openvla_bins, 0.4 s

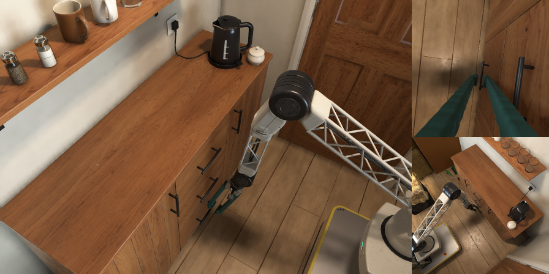R 53 380 1813, -30 52 80, -81 -58 7, 23. Camera 1822, 3 -65 -76

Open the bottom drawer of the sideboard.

124 131 134 127 127 127 31
